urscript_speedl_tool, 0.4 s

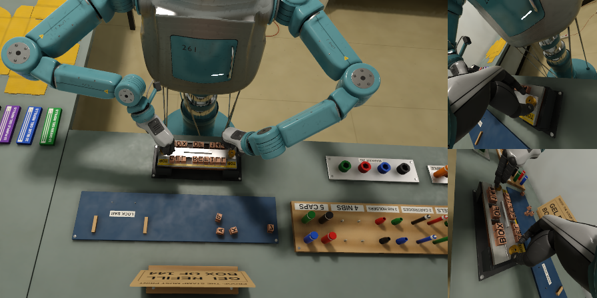R -97 917 468, -2 100 0, 68 1 -73, 16, tips 15 25 124, 15 68 126, 7 45 66. L 117 916 471, 1 100 -1, 78 -1 -63, 15, tips 15 -26 124, 15 -68 126, 7 -43 67. Base. Camera 1017, 9 89 46, 100 -10 0

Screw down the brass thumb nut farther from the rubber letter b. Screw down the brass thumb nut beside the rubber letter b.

speedl(in_tool([0.003, 0.001, 0.000, -0.02, -0.01, -1.57]), a=5) # right
rq_move(212) # right
set_thumb([0.000, 0.000, 0.000]) # right
set_index([0.000, 0.000, 0.000]) # right
set_middle([-0.002, 0.001, 0.011]) # right
speedl(in_tool([0.000, -0.002, -0.002, 0.01, 0.01, -1.58]), a=5) # left
rq_move(214) # left
set_thumb([0.000, 0.000, 0.000]) # left
set_index([0.000, 0.000, 0.000]) # left
set_middle([0.000, 0.000, 0.005]) # left
set_base([0.000, 0.000, 0.000])
